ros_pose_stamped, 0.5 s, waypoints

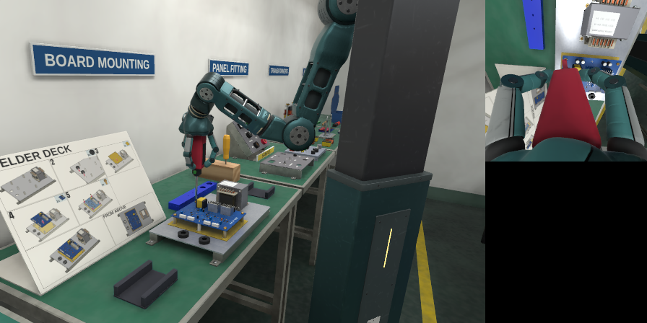R 294 298 984, 2 -3 -100, -98 -21 -2, 39, tips 0 -31 151, 25 15 151, -20 11 150. Base. Camera -623 646 1270, 84 -47 -27, -47 -88 6
pose: {position: {x: 0.2945, y: 0.2982, z: 0.9839}, orientation: {x: 0.779, y: -0.627, z: 0.018, w: 0.004}}
gripper: {position: 0.0387}
thumb: {thumb_x: 0.0000, thumb_y: -0.0309, thumb_z: 0.1508}
index: {index_x: 0.0253, index_y: 0.0146, index_z: 0.1512}
middle: {middle_x: -0.0197, middle_y: 0.0114, middle_z: 0.1499}
base: {forward: 0.0000, left: 0.0000, turn_left: 0.000}

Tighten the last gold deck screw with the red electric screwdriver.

pose: {position: {x: 0.2951, y: 0.2975, z: 0.9764}, orientation: {x: 0.778, y: -0.627, z: 0.018, w: 0.005}}
gripper: {position: 0.0237}
thumb: {thumb_x: 0.0000, thumb_y: 0.0002, thumb_z: 0.1352}
index: {index_x: -0.0121, index_y: -0.0081, index_z: 0.1251}
middle: {middle_x: 0.0136, middle_y: -0.0082, middle_z: 0.1245}
base: {forward: 0.0000, left: 0.0000, turn_left: -0.001}
